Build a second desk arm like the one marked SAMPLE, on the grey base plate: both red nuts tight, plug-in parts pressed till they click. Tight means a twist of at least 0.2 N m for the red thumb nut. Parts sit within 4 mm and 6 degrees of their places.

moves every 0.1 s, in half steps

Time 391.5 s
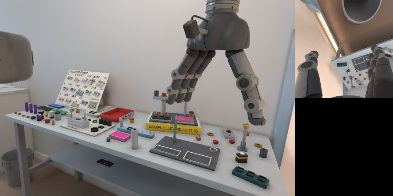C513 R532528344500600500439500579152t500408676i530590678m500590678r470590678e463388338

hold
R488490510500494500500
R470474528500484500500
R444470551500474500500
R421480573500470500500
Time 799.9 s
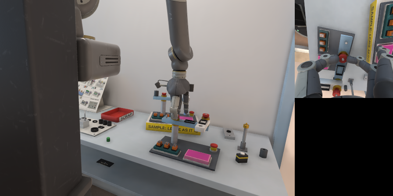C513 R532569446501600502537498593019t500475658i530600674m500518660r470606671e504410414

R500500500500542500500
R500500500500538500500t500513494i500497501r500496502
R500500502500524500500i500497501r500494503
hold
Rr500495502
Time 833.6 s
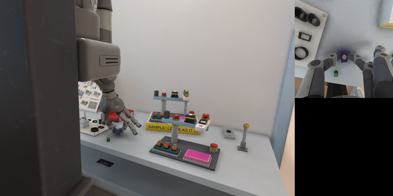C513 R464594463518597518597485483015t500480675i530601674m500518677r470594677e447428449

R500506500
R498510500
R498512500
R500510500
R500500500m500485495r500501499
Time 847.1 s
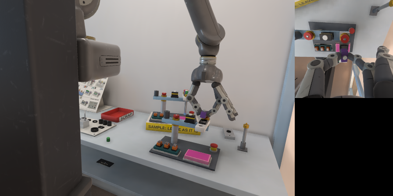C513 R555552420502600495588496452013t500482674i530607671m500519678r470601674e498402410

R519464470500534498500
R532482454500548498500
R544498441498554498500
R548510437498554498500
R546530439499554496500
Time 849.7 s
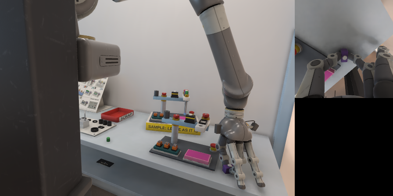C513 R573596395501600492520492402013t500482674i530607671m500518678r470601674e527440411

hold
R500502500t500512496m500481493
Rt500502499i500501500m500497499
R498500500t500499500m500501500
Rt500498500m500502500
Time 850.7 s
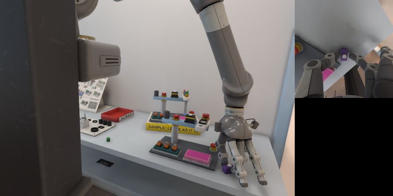C513 R573594394501600492520492402029t500473675i530612667m500526678r470608670e527437411

R500460500i500509493r500510492
R500460500i500506495r500507494
R500468500
R500482500r500505496
Rr500505496
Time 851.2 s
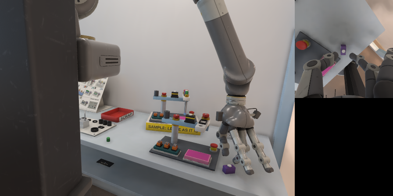C513 R573585394502600492520492402033t500471676i530624658m500527678r470622660e523431412

Rr500503497
hold
Rr500502498
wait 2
R502500498
R501502496t500501500m500498500r500502498
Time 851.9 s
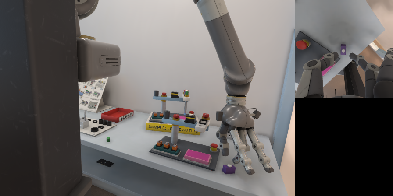C513 R573585394501600492520492402033t500471676i530624657m500527678r470623659e523431412

Rm500499500r500503497
hold
hold
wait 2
R500518498502498498500
R500536498
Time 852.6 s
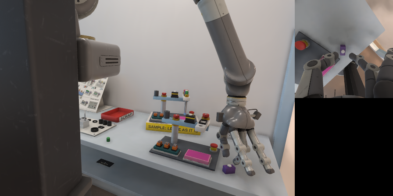C513 R573585394502600492520492402031t500472676i530624657m500526678r470623659e524432411

R502542498
R502536500t500503500m500497500r500502498e519526491
R500526502t500503499m500495498
R498516500t500502500m500498500
R498508500t500504499i500499500m500494498r500502498
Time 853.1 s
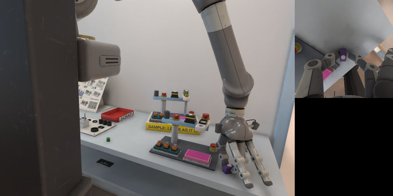C513 R573595394502600493521493402026t500474675i530624657m500523677r470622660e528438409

Rt500499501i500500499m500501501r500503497
R500500500t500503499i500499500m500496499r500502498
Rt500503500i500502499m500499501r500504497
Rt500504501m500497501
Rt500503501m500497501
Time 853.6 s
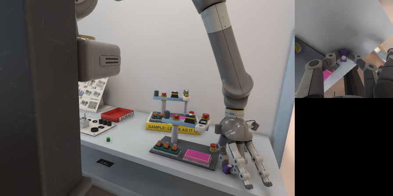C513 R573596394502600493521493402020t500477675i530625657m500520678r470623659e528438409

Rt500504500m500496500
R500498500t500501500m500498500
R500492500t500508497i500498502m500489495r500498502
R500482500t500515494i500495504m500477490r500493506
R500458500t500521491i500492507m500469485
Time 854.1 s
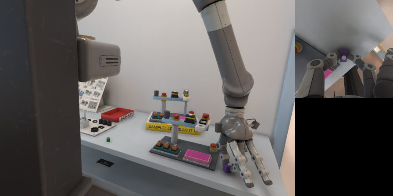C513 R573594394502600493521493402015t500479676i530623659m500517677r470623659e528437409

R498442500i500493506r500492506
R498460498i500492506r500492506
R500488498i500492506r500492506
Ri500493505r500492505
Ri500492505r500492505
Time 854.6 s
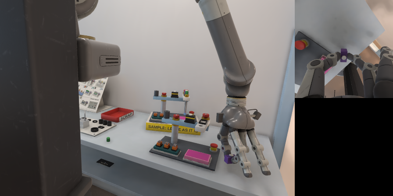C513 R573586394502600493521493402013t500480675i530611668m500517677r470610668e524430409

R498494500r500492505
R498468500i500495503r500492505
R500438502i500495503r500493504
R497408505500494502500
R492390510500484502500
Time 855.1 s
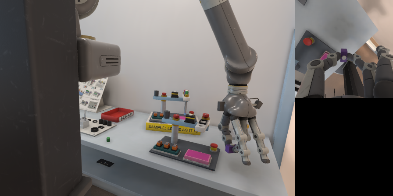C513 R573573394502600493522493403013t500480675i530603673m500517677r470599675e518421409

R484386523500472502500
R472396539498460502500
R456422563498446502500
R443452581498434502500i500498501r500498500
R442482585498428502500
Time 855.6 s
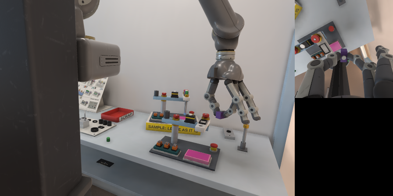C513 R563548408505600495562493422013t500480675i530602674m500517677r470598675e499402408

R447504578500432502500r500498501
R463526553500450502500r500498501
R480540526500468502500
R494534509500484502500
R498518502
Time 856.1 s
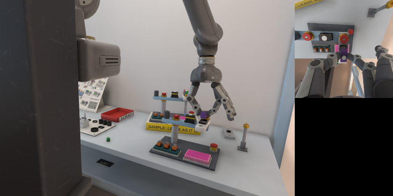C513 R555554420505600496589493454013t500480675i530600674m500517677r470595676e498403410

R498508500
hold
hold
hold
hold
R500500500
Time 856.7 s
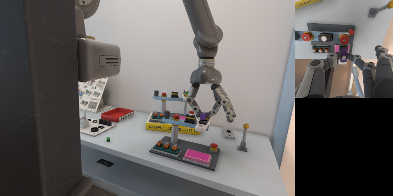C513 R555556420505600497589494454013t500480675i530600674m500517677r470595676e499403410

R502504500
R502510498502498498500
R500512498
R500510498500500500500
R500510502
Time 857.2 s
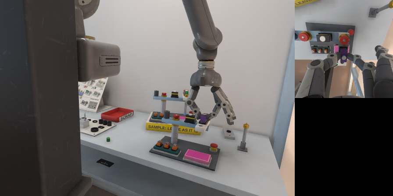C513 R555558420506600497589493455013t500480675i530600674m500517677r470595676e501404410

R500510502
R500512500
R500510498
hold
hold
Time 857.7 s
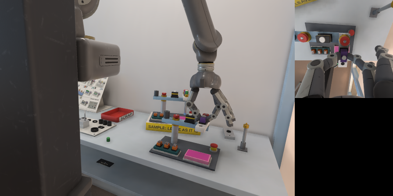C513 R555560420506600497589493455013t500480675i530600674m500517677r470595676e502405411

Rt500511496m500483494
R500504498t500501500m500498500
R500502498t500499500m500501500
R500500498t500497500m500502500
R500494500t500496500m500503500
R502482500t500500499m500499500
R511462502t500493500i500507496m500507500r500508496
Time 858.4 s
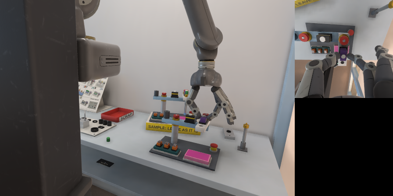C513 R555557420506600497589494455020t500476675i530600674m500520678r470595676e500404410

R524452508500498500500i500514491m500508500r500517491
R558462520500496500500t500493500i500515491r500517490
R593478530500496500500t500496500i500513490r500516489
R608490536500496500500i500512491r500514489e548544508
R610496537500496500500i500509492r500511491e552552509
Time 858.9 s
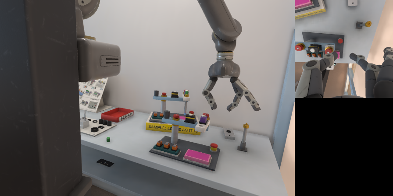C513 R574549427506600497590493457035t500469675i530618662m500528678r470617663e504407410

R608502534500496498500i500506495r500507494e553560513
R606506534500496498500r500504497
R604516537500496498500
R599528533502496498500i500501499
R571540524502496498500
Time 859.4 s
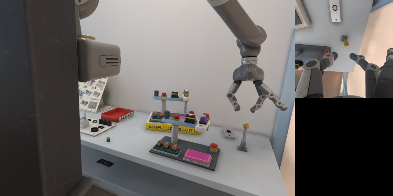C513 R605554437506600497592493461035t500469676i530624657m500528678r470625657e520429414

R541544513
R517534505
R504520501
hold
R498504500
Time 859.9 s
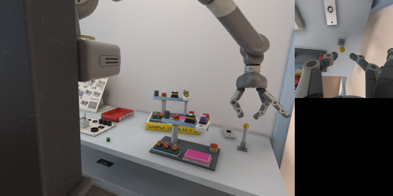C513 R608560438507600497592493462035t500469676i530625657m500528678r470625657e525438414

hold
hold
hold
R498516502
R498536502500498500500
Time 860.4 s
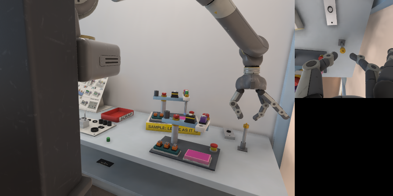C513 R608562438507600497592493462035t500469676i530625657m500528678r470625657e525439415

R500542502
R500536500t500503500m500496500
R498526498t500502500i500499501m500496499r500499501
R500516500t500509498i500495505m500486496r500495505
Rt500501500i500500501m500498500r500499500
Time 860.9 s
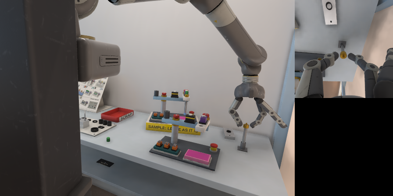C513 R608571439507600497592493463023t500474675i530623658m500520676r470622659e527444415

R500502500t500507498i500496503m500490497r500497503
Rt500501501i500502498m500502502r500503497
Rt500502501m500499502
Rt500501500i500505496m500498500r500501499
Rt500511497i500501499m500483494r500499501
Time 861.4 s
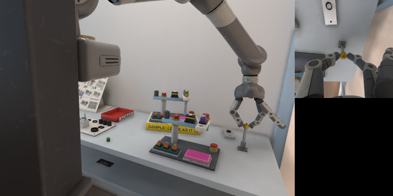C513 R608571439507600497592493463019t500476675i530622659m500519677r470621660e527445415

Rt500519493i500495504m500472487r500496503
Rt500520492i500492507m500472487r500493506
Rt500520492i500492506r500491507
R500492500i500492506r500492506
R500480500i500493505r500493505
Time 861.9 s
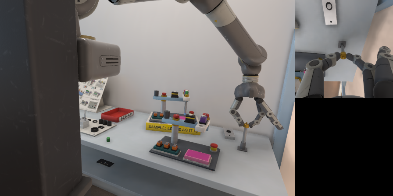C513 R608570439507600497592493462015t500478675i530609670m500517677r470611668e527444415

R500450500m500472487
R500428500
R500448500
R498484500
hold
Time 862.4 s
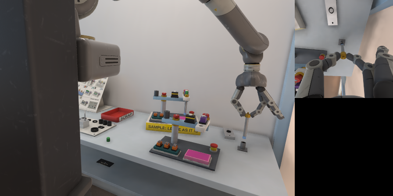C513 R608559439507600498592493463015t500478675i530606671m500517677r470608670e524437415

hold
R486470492
R471440485
R445426473
R420424461
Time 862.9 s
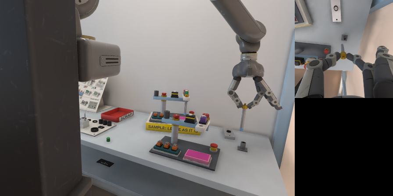C513 R599546434508600498592492463015t500478675i530606672m500517677r470608670e518424413

R407424455
R403428454
R403432454499500504500
R402434452
R400438451
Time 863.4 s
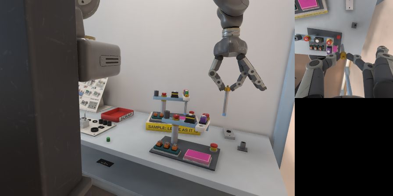C513 R575529423507600498592492462015t500478675i530606672m500517677r470608670e496397403

R396448451
R398478451
R407514455
R440544472
R476558490
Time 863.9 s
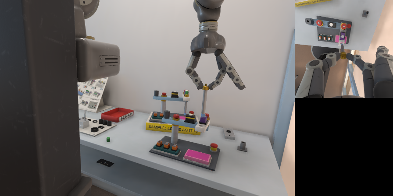C513 R550526411507600498592493463015t500478675i530606672m500517677r470608670e481385393

R496546499
R500524498498502502500
R500508498
hold
hold
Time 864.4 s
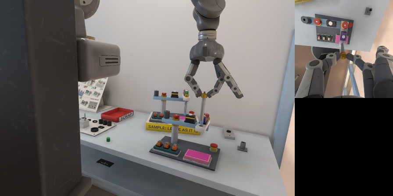C513 R550533411506600497592494462015t500478675i530606672m500517677r470608670e485388396

R500500500
hold
hold
hold
R500502500502500500500
R500506498
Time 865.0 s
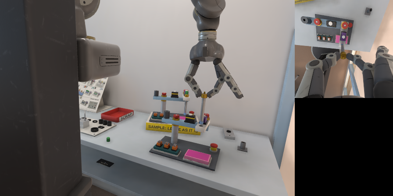C513 R550534411506600498592494462015t500478675i530606672m500517677r470608670e485388396

R498510498502498500500
R498510500
R500510500
R500510500
R500510500
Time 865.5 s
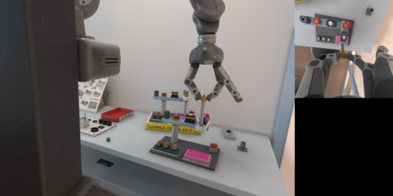C513 R550537410506600498593494463015t500478675i530606672m500517677r470608670e487389396

R500510498
R500510498
R500506500
hold
hold
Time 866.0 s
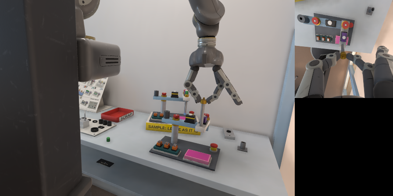C513 R550539410506600498593494463015t500478675i530606672m500517677r470608670e489390397

hold
hold
R500504500
R500524500
R500550500
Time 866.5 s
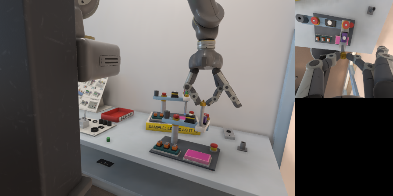C513 R550543410506600499593494463015t500478675i530606672m500517677r470608670e490391398

R502568500
R502572500
R500560500
R498546500
R498528498
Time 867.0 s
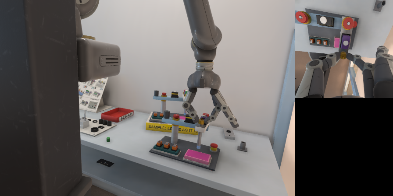C513 R550558410506600498593494462015t500478675i530606672m500517677r470608670e502401403

R498516498
R500508500
R500504500t500515494i500501499m500479491r500499501
Rt500505499i500501500m500493498r500499500
Rt500499500i500501500m500501500r500500499
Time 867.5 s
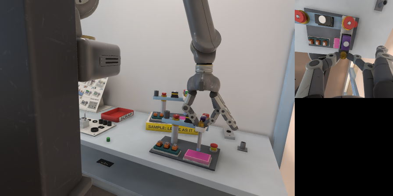C513 R550561410506600499593494463016t500478675i530605672m500518677r470606672e504402404

R500498500t500498500m500502500r500501499
R500496500t500497500m500503500
R500490500t500496500m500503500
R498478500t500498500i500506496m500503500r500510493
R496458501t500499500i500508494r500509494
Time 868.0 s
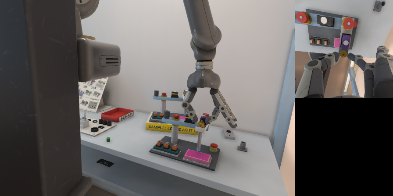C513 R550557410506600499592494462025t500474675i530608671m500522677r470605672e502401403

R489442504i500514489m500502500r500516488e456462483
R459444519i500511492m500502501r500513491
R427458533
R406488543498500502500i500505496r500505496
R399514546i500506494r500507493
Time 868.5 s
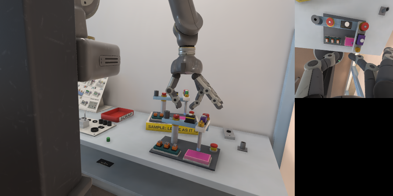C513 R535546417506600499592494462027t500474675i530619662m500524678r470618663e486391402

R400530546t500500501i500506495r500506494
R400536544500500502500
R400538542
R400540542
R401542538r500501500
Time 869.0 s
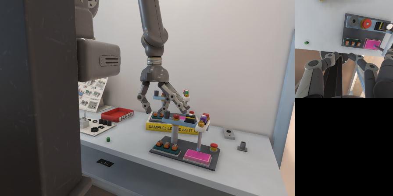C513 R504558430505600498592495462027t500473676i530624658m500524678r470624657e475394414

R401542538
R401544536
R401544536502500502500
R401546536i500501499
R402546533
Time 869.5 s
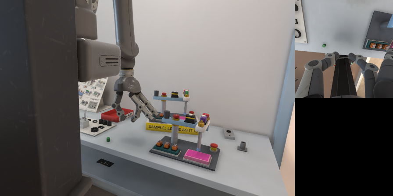C513 R479569439505600499592495462027t500473676i530624658m500524678r470625657e464403429

R402550531500500502500
R408552528
R429550523
R456544514502500502500
R479532506
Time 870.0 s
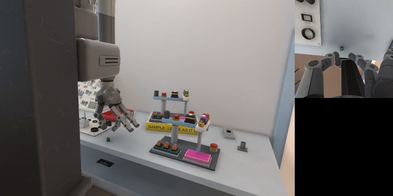C513 R456584446504600498592496462027t500473676i530623658m500524678r470625657e453415441

R494518501
R498506500
R498502500
hold
R502500500
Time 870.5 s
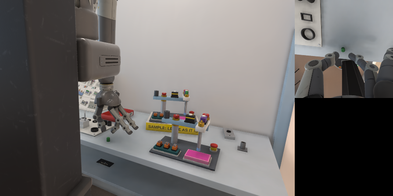C513 R456586446504600499592496462027t500473676i530623658m500524678r470625657e454418443

hold
hold
hold
R500518500
R500536500500498502500
R502542500
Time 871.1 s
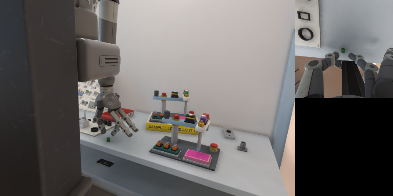C513 R456590446503600499593497463027t500473676i530623658m500524678r470625657e458422445

R500540502t500501500m500499500
R500530500t500504499i500500499m500495499r500499501
R500518500t500503500i500501499m500497500r500499500
R500508498t500504499i500501499m500495499r500499501
Rt500501500i500503497m500500501r500501499
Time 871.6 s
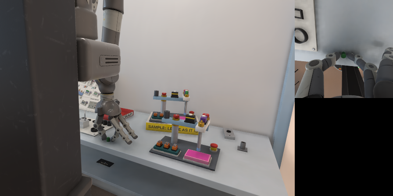C513 R456596446502600500593498463021t500476676i530621660m500521678r470622660e462429449

Rt500504500i500504497m500496500
Rm500496500
Rm500495500
Rt500505500m500495500
Rm500495500
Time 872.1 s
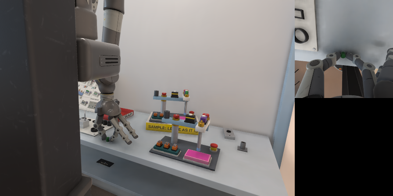C513 R456596446502600500593498463015t500477676i530624657m500516678r470623659e463429449

Rt500505500m500495500
R504500497t500505498i500499501m500494497r500501499
R504490497t500513495i500494505m500483492r500498501
R502470500498500498500t500519491i500493506m500472484r500495504
R502444500t500520491i500492506m500470484r500492506
